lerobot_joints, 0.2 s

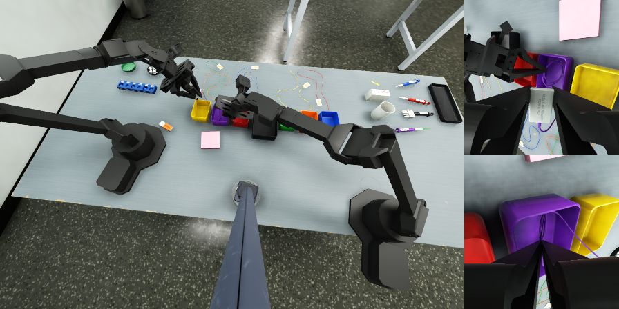R joints 71 51 49 -1 44 61, 288 177 911, 21 55 -81, -25 83 50, 0. L joints 24 -27 138 41 53 15, 262 263 1018, 11 -62 -78, -16 76 -63, 19. Camera -106 17 1503, 36 11 -93, 30 -95 0
{"right_j1.pos": 70.9, "right_j2.pos": 51.3, "right_j3.pos": 48.8, "right_j4.pos": -1.3, "right_j5.pos": 44.0, "right_j6.pos": 60.6, "right_grip.pos": 0, "left_j1.pos": 24.2, "left_j2.pos": -27.3, "left_j3.pos": 137.8, "left_j4.pos": 40.9, "left_j5.pos": 52.7, "left_j6.pos": 15.2, "left_grip.pos": 29}

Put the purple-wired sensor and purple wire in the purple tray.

{"right_j1.pos": 70.9, "right_j2.pos": 51.2, "right_j3.pos": 49.0, "right_j4.pos": -1.3, "right_j5.pos": 43.9, "right_j6.pos": 60.6, "right_grip.pos": 23, "left_j1.pos": 24.2, "left_j2.pos": -27.3, "left_j3.pos": 137.9, "left_j4.pos": 40.9, "left_j5.pos": 52.7, "left_j6.pos": 15.3, "left_grip.pos": 24}
